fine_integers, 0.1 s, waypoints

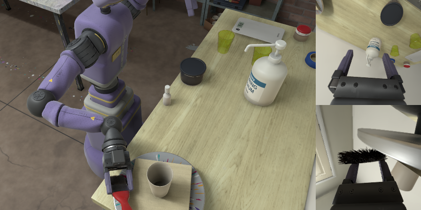R 415 -509 118, 60 -78 -17, 74 63 -23, 45. L 388 22 338, 38 -17 -91, -18 95 -26, 68. Camera 626 -724 801, -27 57 -77, 90 43 0
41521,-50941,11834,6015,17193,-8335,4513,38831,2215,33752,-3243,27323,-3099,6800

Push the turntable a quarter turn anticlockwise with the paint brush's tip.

40951,-49461,11800,7212,16822,-9231,3566,38810,2186,33772,-3236,27411,-3023,6800
